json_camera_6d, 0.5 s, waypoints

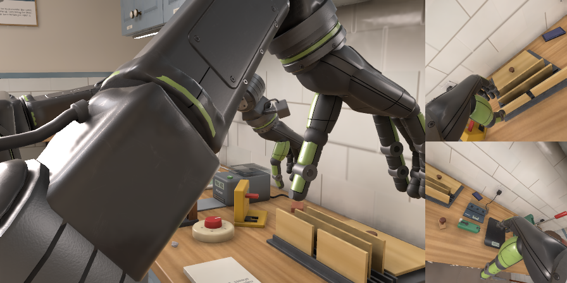R 141 43 412, 0 99 17, 98 -4 20, 96, tips 15 -12 123, 21 106 124, 4 106 125, -13 107 122, -28 104 102. L 167 86 895, 1 98 18, -90 8 -43, 35, tips 15 -22 124, 21 -72 125, 4 -72 125, -12 -72 122, -28 -75 109. Base. Camera 406, -1 -99 -17
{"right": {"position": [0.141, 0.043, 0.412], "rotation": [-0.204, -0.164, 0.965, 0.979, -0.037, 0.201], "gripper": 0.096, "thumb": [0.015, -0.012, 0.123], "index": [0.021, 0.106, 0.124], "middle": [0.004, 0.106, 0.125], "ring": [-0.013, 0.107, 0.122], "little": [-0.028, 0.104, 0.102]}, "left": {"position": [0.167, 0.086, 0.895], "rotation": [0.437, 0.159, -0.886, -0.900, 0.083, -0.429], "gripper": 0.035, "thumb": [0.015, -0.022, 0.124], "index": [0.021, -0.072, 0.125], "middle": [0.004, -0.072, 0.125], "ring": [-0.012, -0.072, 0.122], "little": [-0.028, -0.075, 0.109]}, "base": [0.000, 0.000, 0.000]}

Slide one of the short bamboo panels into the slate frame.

{"right": {"position": [0.141, 0.044, 0.412], "rotation": [-0.204, -0.164, 0.965, 0.979, -0.036, 0.201], "gripper": 0.096, "thumb": [0.015, -0.012, 0.123], "index": [0.021, 0.106, 0.124], "middle": [0.004, 0.106, 0.125], "ring": [-0.013, 0.107, 0.122], "little": [-0.028, 0.104, 0.102]}, "left": {"position": [0.174, 0.111, 0.901], "rotation": [0.436, 0.159, -0.886, -0.900, 0.083, -0.428], "gripper": 0.017, "thumb": [0.015, -0.031, 0.124], "index": [0.021, -0.062, 0.125], "middle": [0.004, -0.064, 0.125], "ring": [-0.012, -0.062, 0.122], "little": [-0.028, -0.064, 0.109]}, "base": [0.000, 0.000, 0.000]}
